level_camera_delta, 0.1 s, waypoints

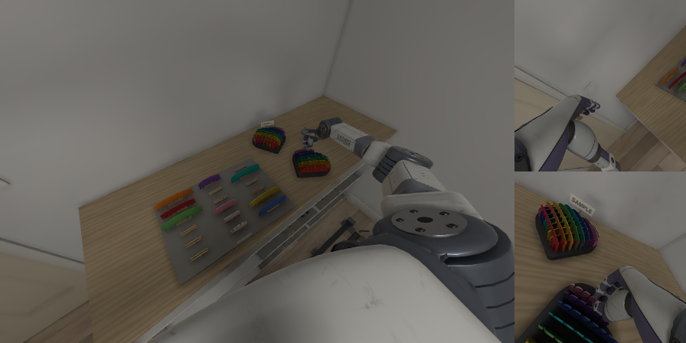R 265 629 680, -3 100 -7, -16 7 98, 0, tips 16 41 124, 21 54 123, 4 52 124, -10 41 67, -21 38 63. L -596 199 -29, 0 100 0, 44 0 -90, 96, tips 15 12 123, 21 -106 124, 4 -106 125, -13 -107 122, -28 -104 102. Base. Head -26 50. Camera 688, 0 77 64, 100 0 0

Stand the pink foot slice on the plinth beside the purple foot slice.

R500504501500500500500t501511496i499493497m500496498r499499500l500500500 L500500500 B500500500 E504500
